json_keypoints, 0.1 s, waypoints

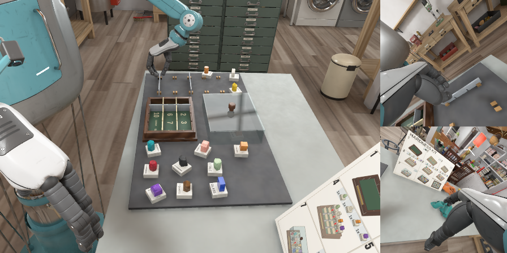R 484 -190 295, 0 0 -100, 100 0 0, 96, tips 15 -12 123, 21 106 124, 4 106 125. L 126 495 77, -4 -4 -100, 75 66 -5, 12, tips 15 -34 124, 21 -61 126, 5 -61 125. Base. Camera 721 -289 584, -40 68 -62, 85 52 2
{"right": {"points": [484.3, -189.9, 414.5, 426.3, -189.9, 294.6, 542.3, -189.9, 294.5], "thumb": [15.0, -12.0, 123.1], "index": [21.2, 105.6, 124.3], "middle": [4.0, 106.3, 125.3]}, "left": {"points": [130.5, 499.7, 197.0, 138.3, 505.6, 76.4, 114.2, 484.5, 78.0], "thumb": [14.9, -33.6, 124.1], "index": [20.9, -60.5, 125.6], "middle": [4.6, -60.7, 125.4]}, "base": [0.0, 0.0, 0.000]}

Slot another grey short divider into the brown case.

{"right": {"points": [484.0, -190.0, 414.9, 425.9, -190.0, 294.9, 541.9, -190.0, 294.8]}, "left": {"points": [122.1, 508.1, 187.8, 129.6, 513.6, 67.1, 103.2, 495.3, 68.9], "thumb": [14.9, -34.0, 124.2], "index": [20.9, -59.7, 125.5], "middle": [4.6, -60.3, 125.4]}, "base": [-0.1, 0.3, 0.000]}
